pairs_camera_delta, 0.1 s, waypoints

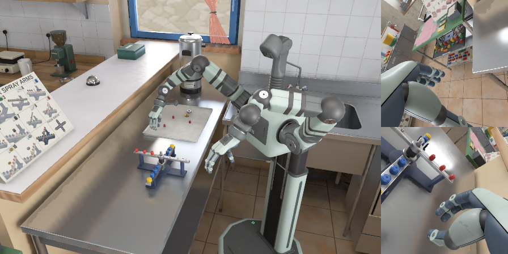R -187 -1 1763, -1 87 49, -52 42 -74, 22, tips 12 22 105, 20 57 105, 5 57 105, -9 34 55. L 102 128 1106, 0 87 49, 90 -21 38, 81, tips 13 10 103, 18 -89 104, 3 -89 105, -11 -90 102. Base. Camera 1005, 0 -87 -49

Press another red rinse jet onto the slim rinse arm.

R: position x=+10 y=-31 z=+97 rotation rx=-0.5 ry=-2.0 rz=-1.8 grip=+1 thumb thumb_x=+0 thumb_y=+0 thumb_z=+0 index index_x=+0 index_y=+0 index_z=+0 middle middle_x=+0 middle_y=+0 middle_z=+0 ring ring_x=+0 ring_y=+0 ring_z=+0 | base forward=+0 left=+0 turn_left=+0.0
